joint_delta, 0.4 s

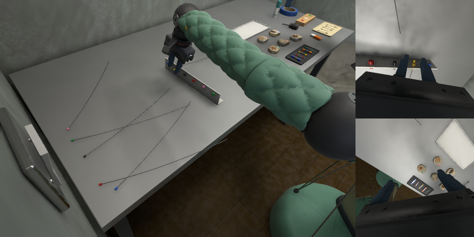R joints 35 128 -27 124 122 -84 12, 416 -613 252, 0 0 -100, 0 -100 0, 110. L joints 97 -13 -94 54 94 -74 107, 855 -409 59, 16 -20 -97, 61 -75 26, 30. Torso joints 517. Camera 901 302 534, -7 -68 -73, -100 5 5

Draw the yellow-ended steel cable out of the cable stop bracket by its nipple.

R500500500500500500500500 L490494498491493506497500
